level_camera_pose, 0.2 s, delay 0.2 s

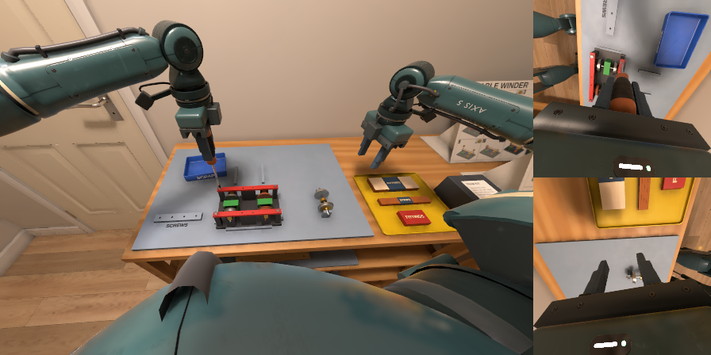R 297 339 395, 0 100 0, 23 0 -97, 50. L -142 273 344, 0 100 -1, -4 1 100, 29. Base. Head -18 47. Camera 498, 0 73 68, 100 0 0
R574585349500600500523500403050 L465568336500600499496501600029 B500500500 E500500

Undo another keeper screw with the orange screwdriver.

L464567336500600499562501578000 E501500
